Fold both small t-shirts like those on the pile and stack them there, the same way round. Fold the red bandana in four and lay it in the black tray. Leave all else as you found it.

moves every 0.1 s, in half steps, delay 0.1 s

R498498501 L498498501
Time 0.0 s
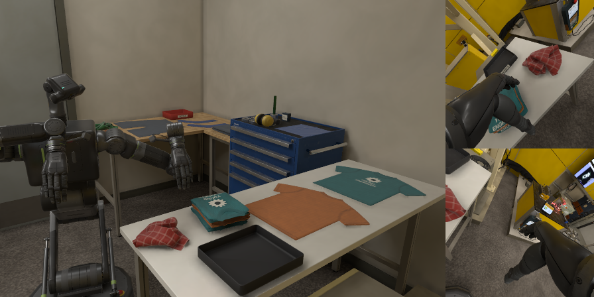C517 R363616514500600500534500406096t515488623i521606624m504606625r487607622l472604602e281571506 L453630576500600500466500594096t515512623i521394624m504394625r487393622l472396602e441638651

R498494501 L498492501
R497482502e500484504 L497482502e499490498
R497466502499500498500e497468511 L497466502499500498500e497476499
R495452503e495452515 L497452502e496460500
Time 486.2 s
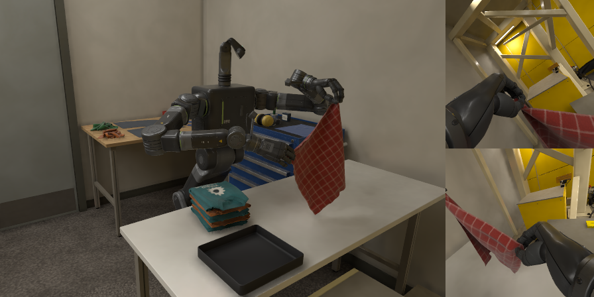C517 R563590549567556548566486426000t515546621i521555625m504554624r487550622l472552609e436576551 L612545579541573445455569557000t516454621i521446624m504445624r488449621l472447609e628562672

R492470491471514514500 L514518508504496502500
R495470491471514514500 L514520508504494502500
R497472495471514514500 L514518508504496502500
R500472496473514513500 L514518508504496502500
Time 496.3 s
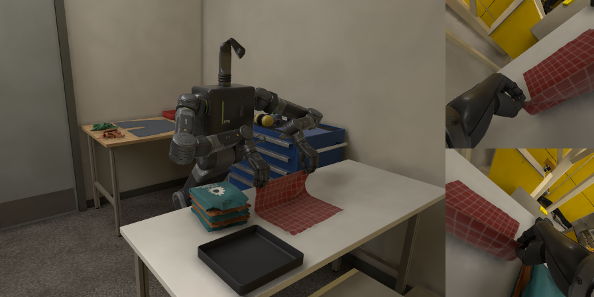C517 R541632576503600496559495419000t515546621i521556626m504554624r487550622l472552609e462585550 L601633619503600496433505574000t516454621i521446624m504445624r488449621l472447609e625587707

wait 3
R503498494503500501500 L503496494503502501500e505490493
R508496486506500503500 L507494489505502504500
R513496479507500505500e501484495 L509494483507504505500
R516498475507500505500e504484495 L511496482507504505500
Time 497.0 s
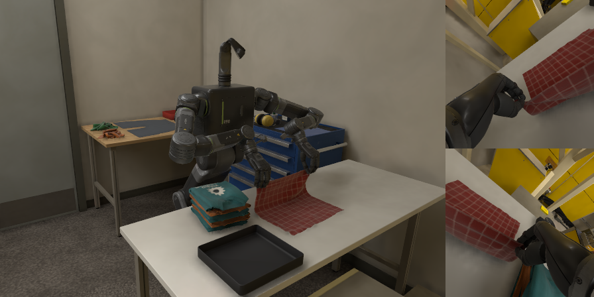C517 R543632574501600499559499419000t515546621i521556626m504555624r487550622l472552609e462584549 L602632618501600499434502575000t516454621i521446624m504445624r488449621l472447609e626585705

R517498474508500507500 L512496481507504505500
R516498475508500507500 L514496480508504507500
R517496474510500506500 L513496479508506507500
R518496471510500506500 L515496478508506507500
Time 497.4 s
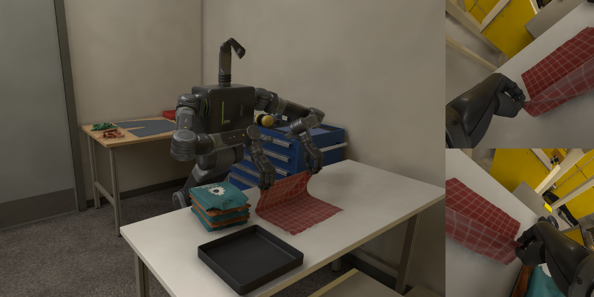C517 R546632569496600505559506419000t515546621i521556626m504555624r487550622l472552609e463582549 L605632614497600504437495577000t516454621i521446624m504445624r488449621l472447609e627585702

R519496468511500507500 L517496477508506507500
R521498467512500509500 L517496474509506508500
R521500467512500509500 L516498472509506508500i499509497
R521502467511500507500 L518498471509506508500
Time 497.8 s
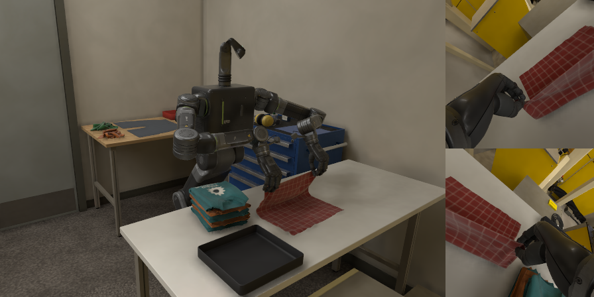C517 R550632563490599513558517420000t515547621i521556626m504555624r487550622l472552609e466580549 L608632609492599511441486579000t516454621i521445625m504445624r488449621l472447609e627584697

R521504467510500506500 L518502471509504508500
R521510465508500507500 L520504470511500507500t501490496m500504498
R522518466509500508500e524496502 L520514470511500507500
R522524466511500507500 L522520469511500507500r500501500
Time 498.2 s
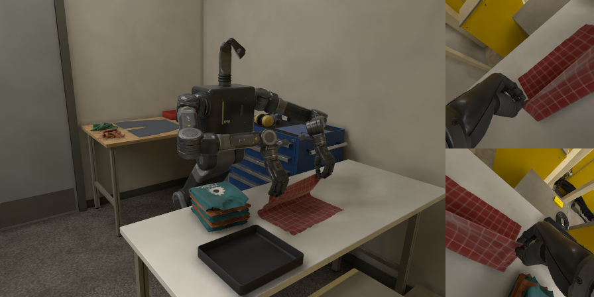C517 R555634556485597520557525422000t515547621i521556626m504555624r487550622l472552609e470580549 L612634603486597519443477579000t516453621i521446625m504445624r488449621l472447609e627585690

R521526465511500507500 L522526469511500507500l501501500
R521530467511500507500 L521530467511500507500
R519530468508500507500 L519532468511500507500
R517530469508500507500 L520532470511500507500i499510496
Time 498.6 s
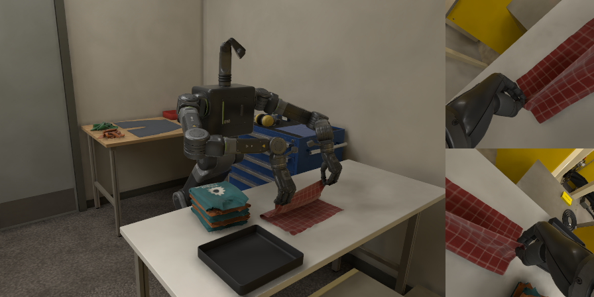C517 R559640550480594528555534424000t515547621i521556626m504555624r487550622l472552609e476581550 L616640597480594527445467576000t516453621i521446625m504445624r488450621l473448609e625587681

R518528471507500505500 L519530473508500507500
R517528474506500503500 L517530477507500505500
R514530476504500502500 L515528478
R512530477504500502500 L513530479504500502500
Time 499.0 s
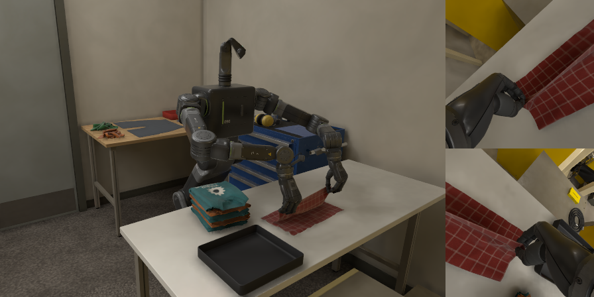C517 R563646544476592532554540426000t515547621i521556626m504555624r487550622l472552609e482584553 L620646592477592532446460574000t516453621i521446625m504445624r488450621l473448609e623589674

R513528479504500502500 L512528481504500502500
R512528481504500502500 L511530482504500502500
R511528482 L510528485503500501500
R509528483 L508528486
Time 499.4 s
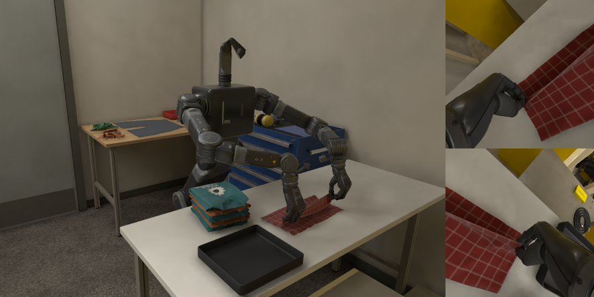C517 R566652540475590535553543427000t515547621i521556626m504555624r487550622l472552609e487586555 L623652588475590535447457573000t516453621i521446625m504445624r488450621l473448609e620591668

R508524486 L507524489
R505524488497500499500 L506522490496500498500
R504520491496500498500 L505520493e495502491
R503518494 L503518494496500498500
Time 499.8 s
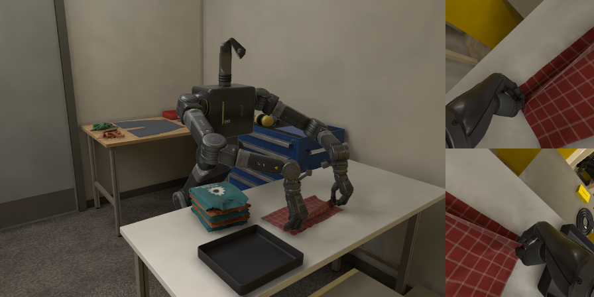C517 R568657538475591534554542427000t515547621i521556626m504555624r487550622l472552609e490587557 L624657586475591534447458574000t516453621i521446625m504445624r488450621l473448609e619593666

R502510496 L502510496
R499504498497502499500
L498498501
hold
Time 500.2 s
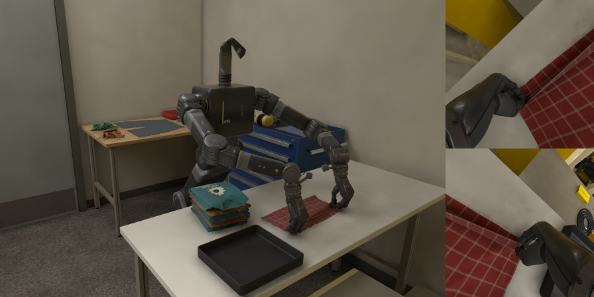C517 R568659537476591533553541426000t515547621i521556626m504555624r487550622l472552609e491589558 L625659585476591533447459574000t516453621i521446625m504445624r488450621l473448609e619593666

hold
hold
R497498502495500496500 L498498501495500496500
R497498502491500492500t501503499i500493497m500499500r500503500l500502500 L498498504490500490500t501495498i500506497m501502499r500498500l499498500
R496498500487500489500t500494502i500499499m500502501r500507500l499506500e475498489 L498498504487500489500t500505501i500500499m500498500r500493500l500494500
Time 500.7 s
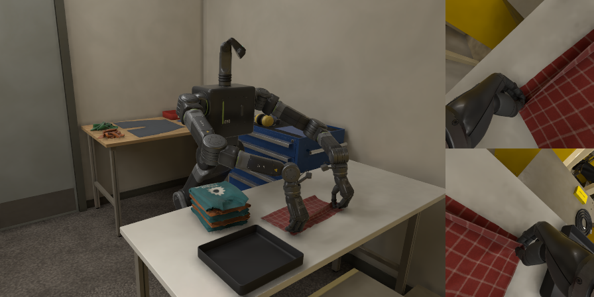C517 R568659537478593530554537425000t515547621i521556626m504555624r487551622l472552609e489589557 L625659585479593530445463575000t516453621i521445625m504445624r488449621l473447609e619593668

R499498498484500488500t500488503i500503499m500504501r500508500l500508500 L497496502484500488500t499511503i500496500m500496501r500492500l499492500
R501498497484500488500t500486503i500505500m500507501r500508500l500507500 L497498499485500490500t499515504i500493501m500493501r500492500l500492500
R502500499485500490500t500491502i500504501m500504501l501505500 L499500498485500490500t500511503i500495501m500496501l500494500
R499498498485500490500t500493501i500505501m500505501r500506500l500507500 L500498500485500490500t500508501i500494500m500494500r500493500l500493500
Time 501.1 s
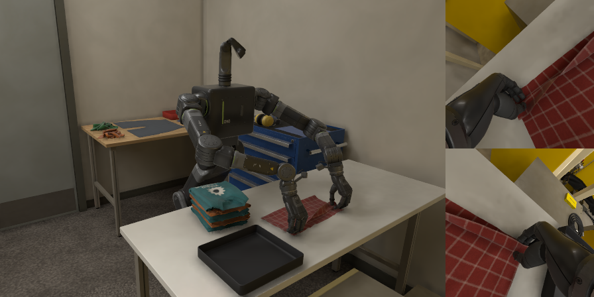C517 R569660536485597520557525421012t515533624i521560625m504561625r487560622l472561609e485589556 L625660584485597520443475578013t515467625i521439625m504439625r488440621l472438609e620594673

R499496498485500490500t500497500m500502500r500503500l500504500 L500498500484500488500t500502500i500498500m500499500r500497500l500497500
R499498498486500487500t500495500i500505500m500505500r500505500l500506500 L500496500484500488500t500505500i500494500m500494500r500494500l500494500
R502498499487500489500 L497496499485500490500m500496500
R499498498492500493500
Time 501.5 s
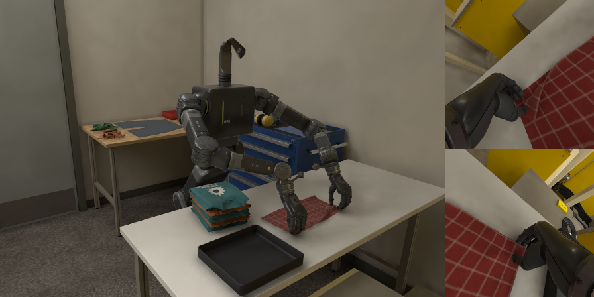C517 R569660535493599510558512419022t515528624i521565626m504565626r487566622l472568609e481590555 L626660584493599510442488580024t515472625i521434625m504434625r488433621l472431609e621596677

Rt500499500
hold
hold
R502498499496500498500 L501496497496500498500
R502498496495500496500 L506496494495500496500
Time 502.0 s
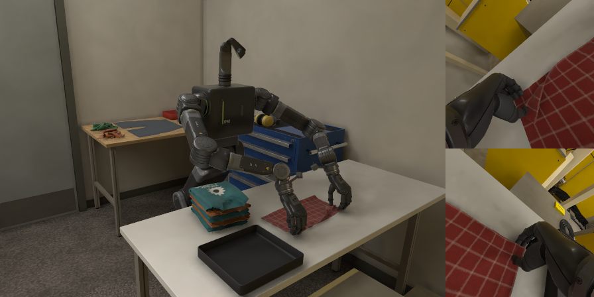C517 R570660535494599508558510419024t515527624i521566626m504566626r487567622l472569609e480590555 L626660584494599509442489580026t515473625i521433625m504433625r488432621l472430609e621596678

R505500493493500495500 L510498494494500494500
R508498486492500493500 L515498494493500495500
R514496480492500493500 L517496490493500495500
R516492475493500495500t500499500i500501500m500501500r500501500l500501500 L524494489493500495500
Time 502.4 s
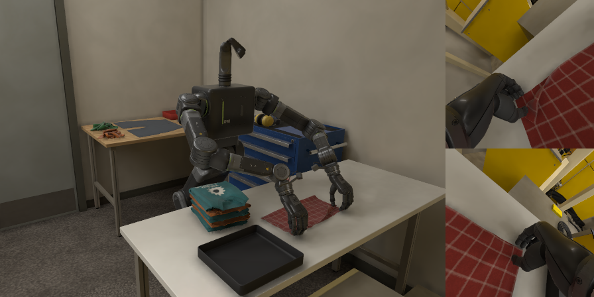C517 R572660532498600503559504419024t515527624i521566626m504566626r487567622l472569609e481591555 L628660582497600504441495581026t515473625i521433625m504433625r488432621l472430609e621597679

R513490479493500495500 L526490485494500494500
R508486486t500498500i500502500m500502500r500502500l500502500 L528486484495500496500t500502500i500499500m500499500r500499500l500499500
R503484494495500496500 L526480485495500496500
R500480496t500498500i500502500m500502500r500502500l500502500e499488494 L524476489495500496500i500499500m500498500r500498500l500499500
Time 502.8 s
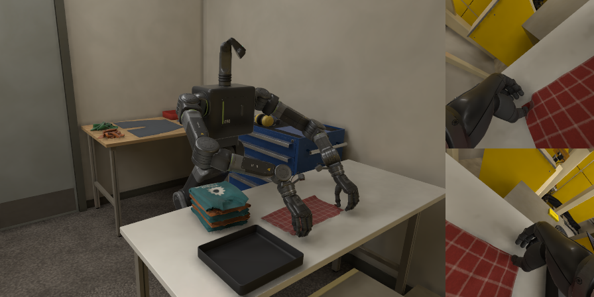C517 R574658528500600499559499419027t515526624i521568626m504568626r487568622l472570609e482591556 L634658579500600500441500581027t515474625i521432625m504432625r488432621l472430609e621596677

R499478498496500498500e496486493 L523470492495500496500t500501500i500499500m500498500l500498500e508484498
R499474498496500498500t500498500i500502500m500502500r500502500l500502500 L518466492495500496500t500502500i500498500m500498500r500498500e509482499
R498472501496500498500r500502500 L514466496495500496500i500498500m500498500r500498500l500498500
R498470501496500498500t500498500i500502500m500502500l500502500 L507466500496500498500
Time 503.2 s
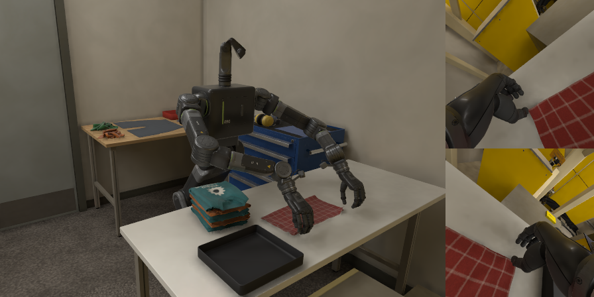C517 R575654528502600497559496419031t515524624i521570626m504570626r487570622l472572609e481588554 L639652577503600497441504581031t515476625i521430625m504430625r488430621l472428609e622593677

R498468504496500498500t500498500r500502500l500502500 L504466502496500498500t500502500i500498500m500498500r500498500l500498500
R494466506i500502500m500502500 L502466503
R492464507499500498500t500498500r500502500l500502500 L500466504497500499500t500502500i500498500m500498500r500498500l500498500
R491464508499500498500i500502499 L501466506t500502500l500498500
